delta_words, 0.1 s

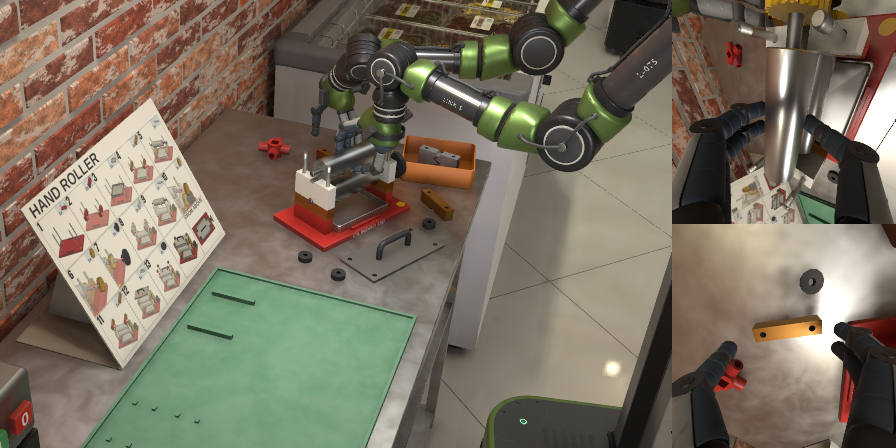R 64 958 1832, 0 100 0, 65 0 -76, 106, tips 0 -62 145, 12 61 146, -12 61 146. L 95 879 1621, -42 80 44, 55 60 -58, 37, tips 0 28 145, 12 -26 146, -12 -26 146. Base. Camera 1859, 4 54 84, 100 -7 0

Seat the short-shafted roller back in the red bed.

R right 0 open 1t500500500i500500500m500500500 L right 1 down 6 near 1 close 15t500464484i500528489m500527490 B500500500
